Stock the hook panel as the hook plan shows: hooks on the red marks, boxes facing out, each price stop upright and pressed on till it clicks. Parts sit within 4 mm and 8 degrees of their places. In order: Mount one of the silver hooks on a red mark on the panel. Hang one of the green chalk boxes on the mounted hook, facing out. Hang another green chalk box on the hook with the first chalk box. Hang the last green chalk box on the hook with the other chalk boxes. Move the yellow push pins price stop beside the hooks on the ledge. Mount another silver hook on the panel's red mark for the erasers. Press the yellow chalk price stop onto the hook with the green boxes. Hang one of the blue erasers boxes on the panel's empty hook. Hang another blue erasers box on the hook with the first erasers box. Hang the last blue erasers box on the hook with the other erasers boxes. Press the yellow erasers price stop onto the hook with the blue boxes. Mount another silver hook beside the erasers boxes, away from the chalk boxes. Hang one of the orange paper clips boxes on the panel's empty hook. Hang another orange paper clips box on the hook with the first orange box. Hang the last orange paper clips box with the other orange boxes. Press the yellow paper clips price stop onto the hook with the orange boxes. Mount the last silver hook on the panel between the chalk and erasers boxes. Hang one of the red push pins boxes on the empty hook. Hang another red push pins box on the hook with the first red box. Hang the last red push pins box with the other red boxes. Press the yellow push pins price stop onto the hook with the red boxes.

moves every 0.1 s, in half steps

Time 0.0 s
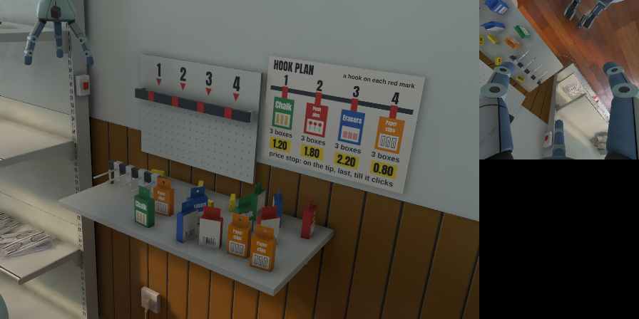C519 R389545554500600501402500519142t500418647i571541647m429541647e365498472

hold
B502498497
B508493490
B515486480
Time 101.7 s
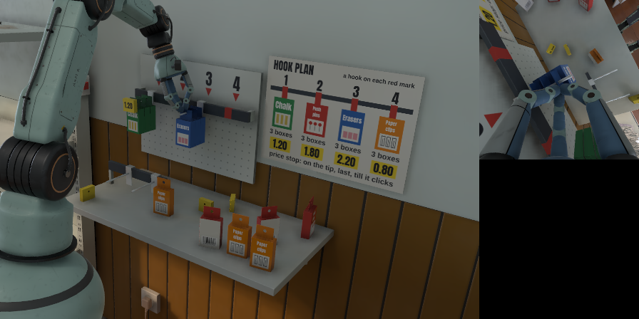C519 R464580588536592488407537505000t500494646i508505646m494504646e419505513

Rt500503499i496498498m503498498
Rt500499500i501500500m499500500
Rt500497500i503501500m498501500
Rt500495500i504502500m496502500
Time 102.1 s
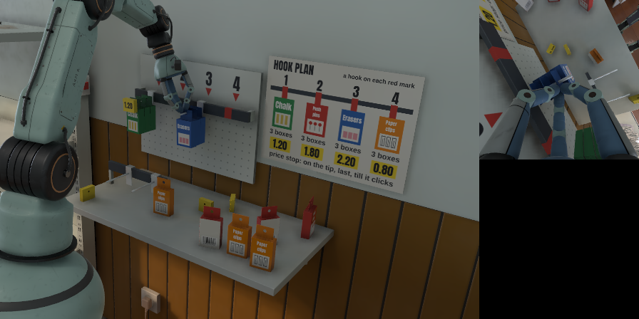C519 R464580588536592489407537505003t500492646i510506647m492505646e419505513

Rt500494500i504503500m496502500
Rt500495500i503502500m496502500
Ri501500500
R500498502
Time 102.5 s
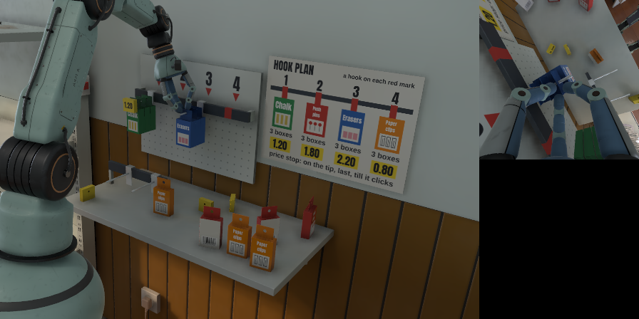C519 R464580588536592489407537505012t500486646i513508647m488507646e419505513

R495490503t500499500i499499500
R491478502i499500500
R492466498504506501500
R498460491510516502500
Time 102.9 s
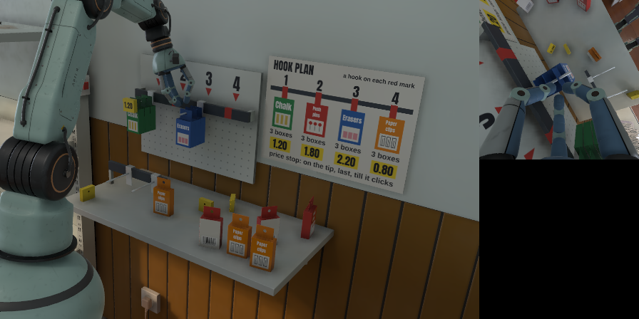C519 R463575588536593489407536509013t500486646i513507647m488507646e419505512

R523472474522540504500
R551490457533566509500
R565508450537580511500
R566524454536584513500
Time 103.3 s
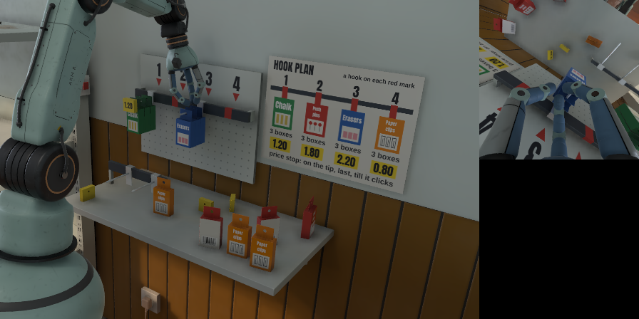C519 R473574580526597497422523559013t500485646i513507647m488507646e420502505

R563542461534586515500
R560552465531590516500
R555560470529590518500
R550566475527590518500
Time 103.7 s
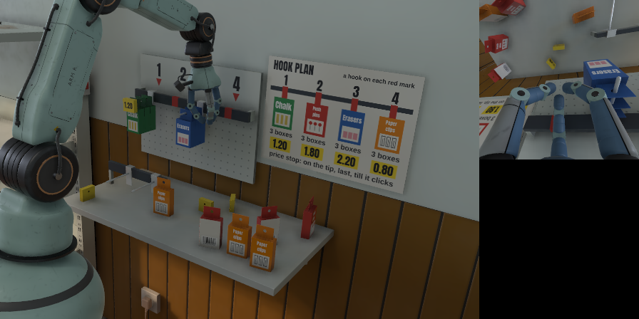C519 R485586573514599507476497597013t500485646i513507647m488507646e425502502

R547568481523590519500
R544572484520592520500
R541574488518592522500
R539574489516592523500
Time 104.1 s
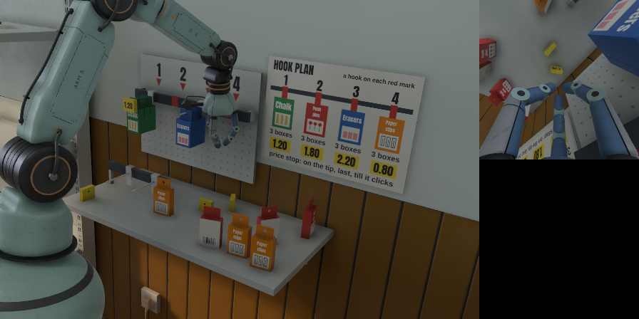C519 R493600570506599514537485592013t500485646i513507647m488507646e433505504

R534576492514592523500
R529580496512594523500
R522582502508594520500
R515580509505590515500
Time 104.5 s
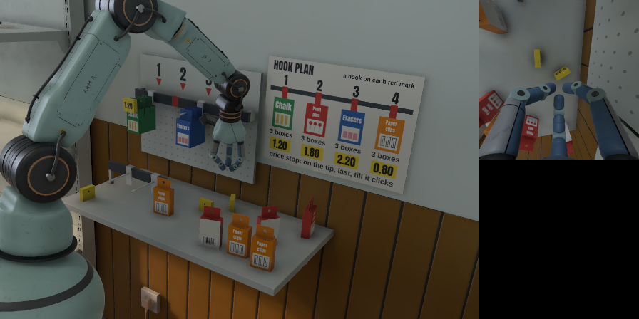C519 R500619570501598521593491536013t500485646i513507647m488507646e442511509

R503576515504580511500
R497566516503564505500
R495546513502542500500
R495528507502522500500
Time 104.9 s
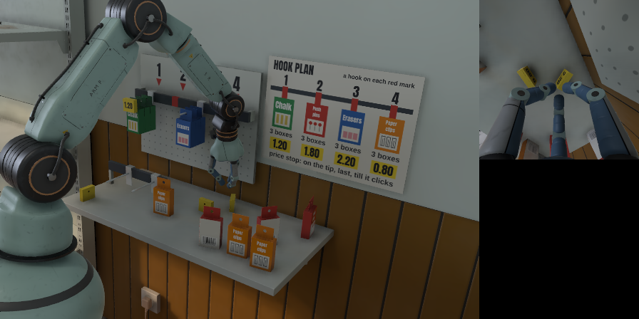C519 R500631573506598521600495496013t500485646i513507647m488507646e446515514

R497514504500510500500
hold
hold
hold
R500506502t500488500i511506500m489507500
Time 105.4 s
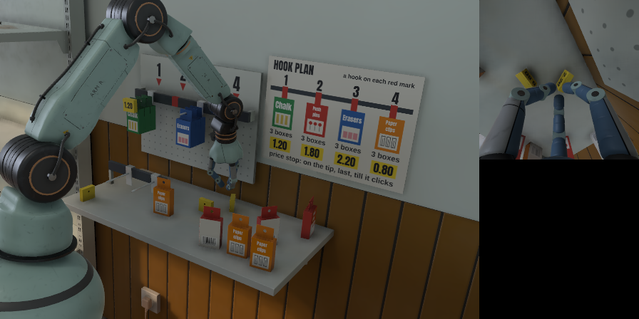C519 R500633573507598521600495493013t500485646i513507647m488507646e446516515

R500516502t500476500i521512500m479513500
R501520504t500474500i523513500m477514500
R501518504
R501518504502502500500
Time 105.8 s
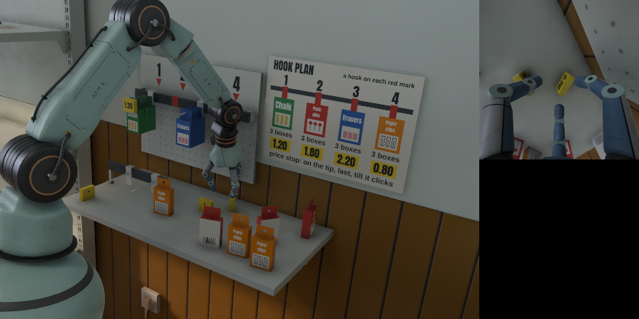C519 R500636574507598521600495493063t500459647i534520647m466520646e448518517

R502518502
R501524504
R501530506
R501530506
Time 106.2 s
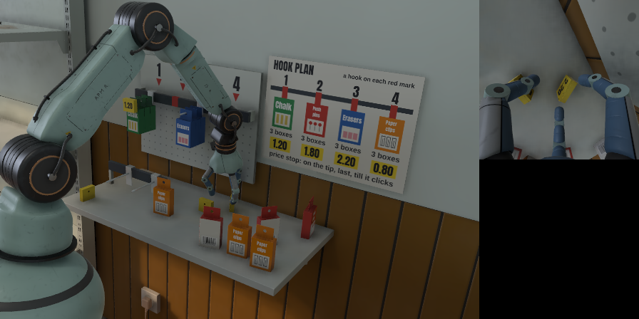C519 R500642575507598521600495492069t500457646i537521647m463522646e450521519

R501524504
R502514502
hold
R500500500
hold
Ri491495500m509494500
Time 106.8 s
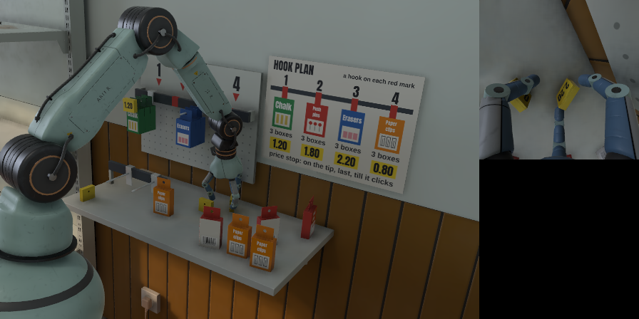C519 R501645576507597521600495492070t500457646i537521647m463522646e451523521

Ri492495501m507495502
Ri492495501m507495501
Ri491495500m508495500
Ri490495499m510495499
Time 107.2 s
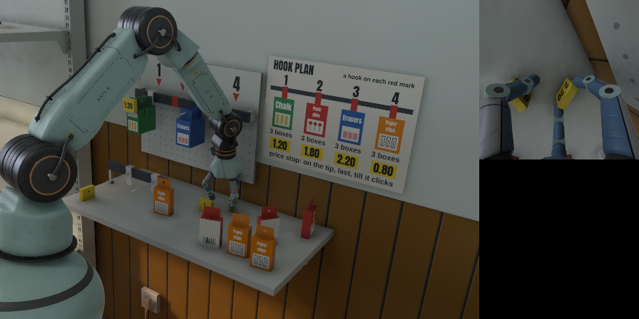C519 R501645576507597521600495492058t500457646i530516648m470516648e451523521

Ri489495499m510496500
Ri490497498m509498499
Ri490499498
hold
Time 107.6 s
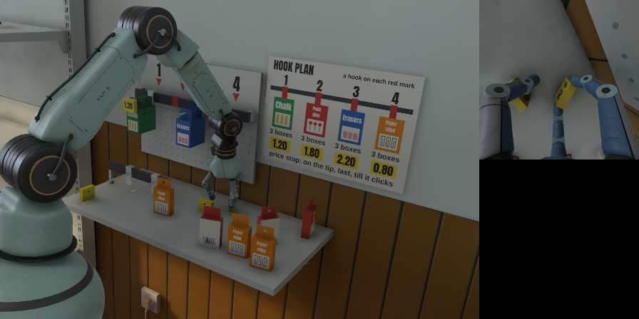C519 R501645576507597521600495492056t500457646i529514649m470515649e451522520

hold
R498486498500500502500
R496468491501496504500
R491444476505482505500
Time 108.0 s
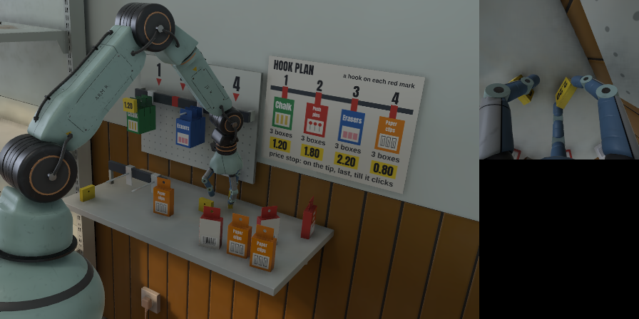C519 R500640574504597522600497495056t500457646i529514649m470515649e450521519

R479424461509468508500
R462410454509452506500
R450406455510440500500
R436404463509434496500
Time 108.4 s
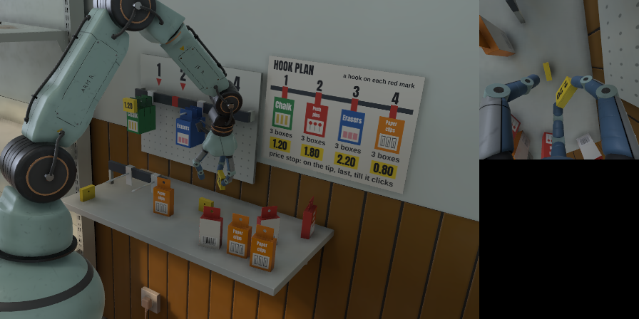C519 R491621565494596529595496532056t500457646i528514649m470515649e442509507

R426404471506434491500
R420406482502436488500
R416408494500438488500
R415410508498444491500
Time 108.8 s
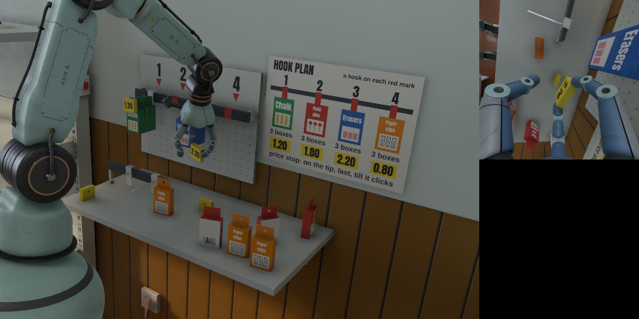C519 R473600562490596527570487570056t500457646i528514649m470515649e425499495

R418412521495452493500
R433420538493466496500
R451432552490482500500
R475458546491494502500
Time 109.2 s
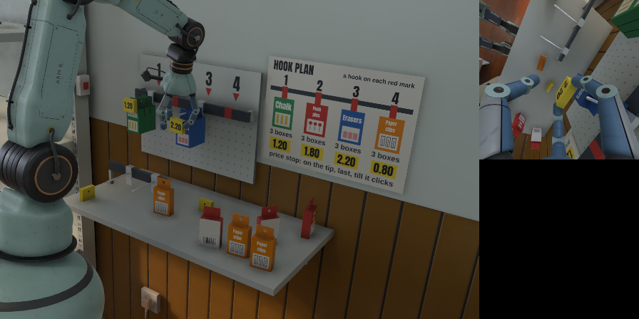C519 R460585570488597519553490584056t500457646i528514649m470515649e418497491

R491478533495498503500
R497490516
hold
hold
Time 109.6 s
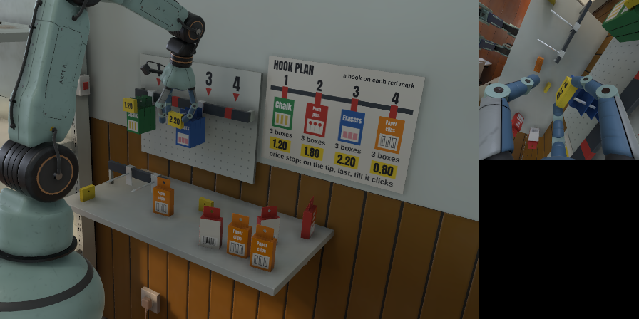C519 R460583573487598518553492584056t500457646i528514649m470515649e419498494

hold
hold
R502500502498502500500
R502498502494502497500
R499496504489502492500
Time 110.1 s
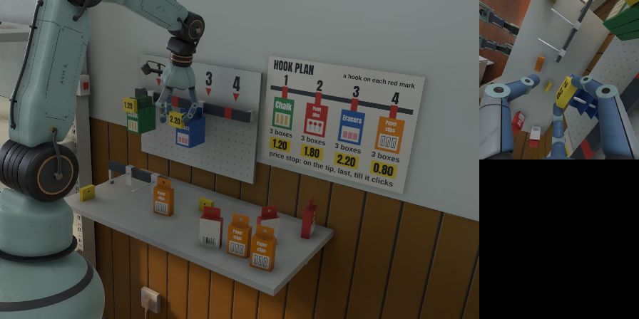C519 R460582573489598515554493584056t500457646i528514649m470515649e419498495

R498494508486502489500
R500496508487502491500
R504498509
R504500509
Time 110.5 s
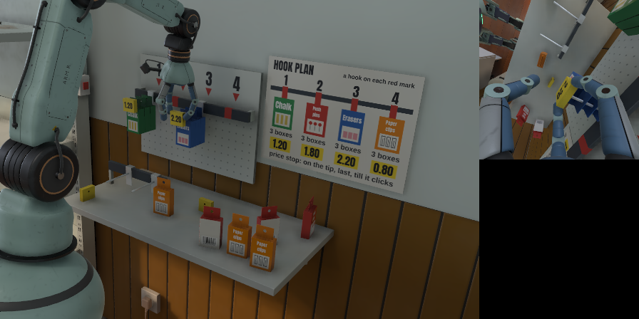C519 R460582575493599508555497584056t500457646i528514649m470515649e420499497

R505500507498500500500
R506500509
R506500511
R506500509
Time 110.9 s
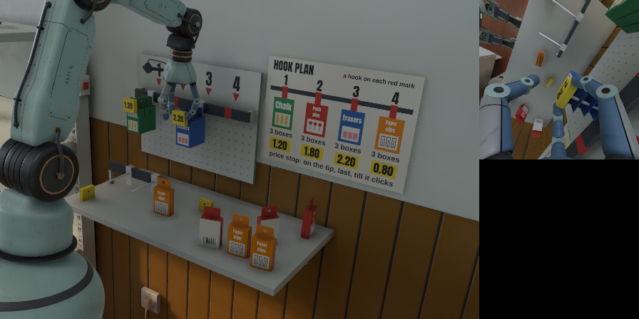C519 R461582577494600507555497584056t500457646i528514649m470515649e421500500

R505500507
R505500507
R505500507
hold
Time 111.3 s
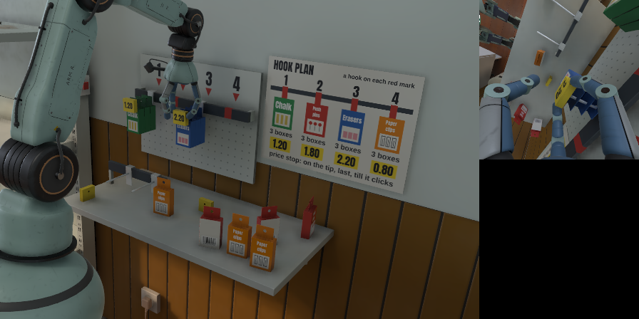C519 R462582578494600507555497584055t500457646i528512648m470513649e422501501

R502500502
R500500500
R499500496
R497500493
R495500493
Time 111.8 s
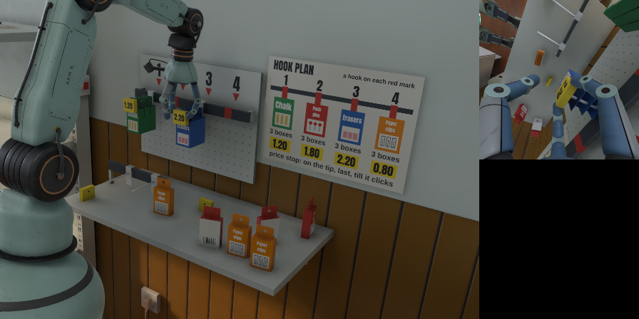C519 R462582577494600508555497584055t500457646i528514648m471515649e422500500

hold
hold
hold
R498498498i495499499m504499499
R499492496i500499500m501500500
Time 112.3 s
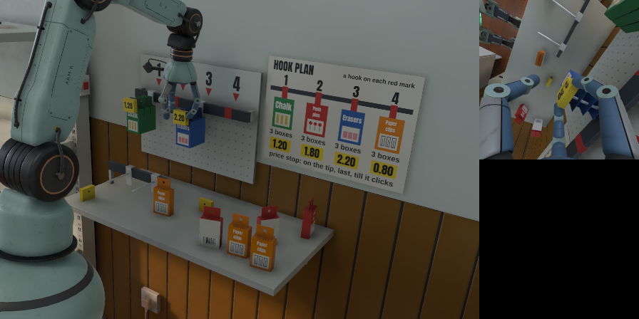C519 R462581577494600508555497584057t500457646i528516649m470517649e422500500

R498478491t500498500i502501500m498501500
R493468486500502498500t500497500i503501500m497501500
R478478475503510496500t500501500
R461504470505518495500t500505500i506504498m494504498
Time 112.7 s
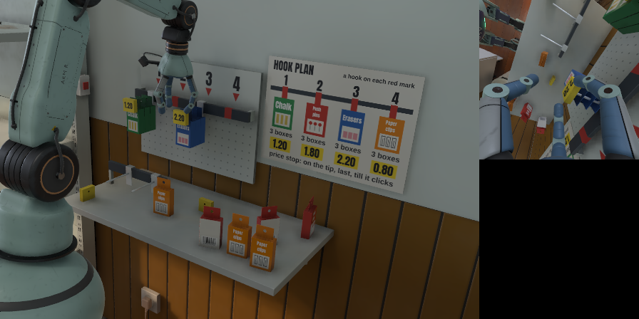C519 R458577573496599509559495581062t500456646i531517649m467518649e419498495

R455550481508518491500t500506500i504503498m497502498
R455590501509516487500m499501498
R462608519509510487500i500501499m501500499
R468612526509504487500
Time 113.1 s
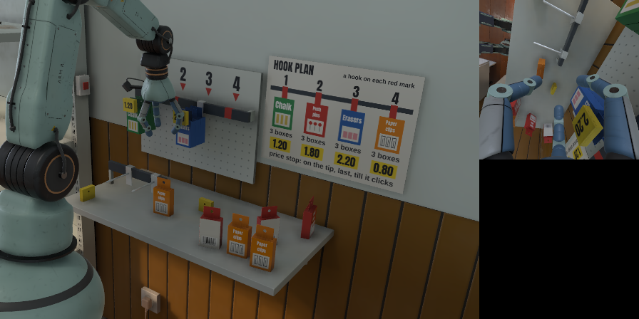C519 R450596574506599515566485574063t500461647i534520647m466519647e415497491

R475614534509496487500
R479610537509490487500
R484594538506486489500
R491578535504484491500
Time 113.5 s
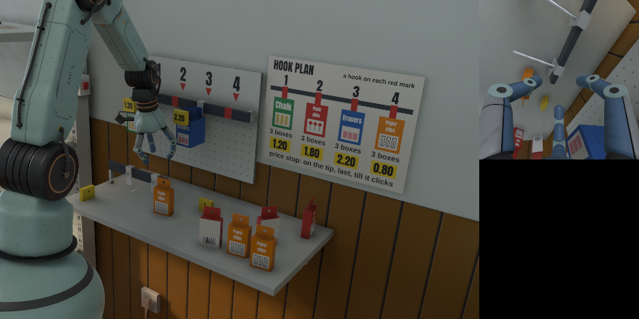C519 R446618582513597520558476578062t500461647i534520646m466520647e418501504

R497554524504488493500
R499532514503492496500
R501514506
hold
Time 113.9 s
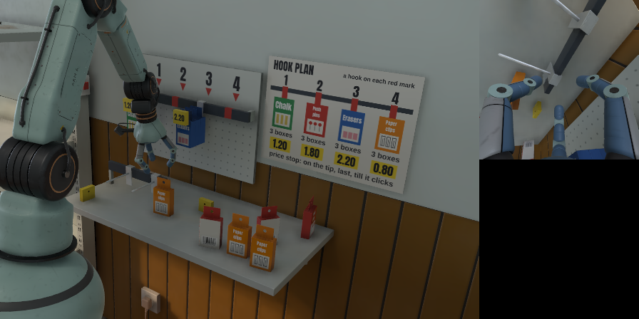C519 R446624585514597522554474580062t500461647i534520646m466520647e420504510

hold
hold
R501512504500498500500t500505500i496497500m505498500
R502524509500496498500
R506532509t500505500i496497500m504497500
